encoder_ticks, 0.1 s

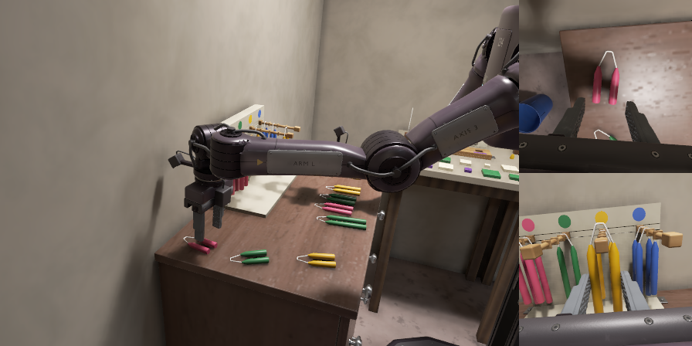R joints 20 16 -68 86 61 -15 -159, 600 -41 125, 100 0 3, 0 -100 0, 39. L joints 50 13 12 42 -52 -89 -154, 657 335 56, 6 -1 -100, -15 -99 0, 53. Torso joints 791. Base. Camera 301 953 501, 33 -86 -40, -93 -37 3
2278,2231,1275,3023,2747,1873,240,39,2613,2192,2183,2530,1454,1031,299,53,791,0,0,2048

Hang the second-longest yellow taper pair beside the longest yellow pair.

2311,2210,1296,2969,2706,1868,270,29,2613,2191,2185,2531,1453,1029,300,53,791,0,0,2048
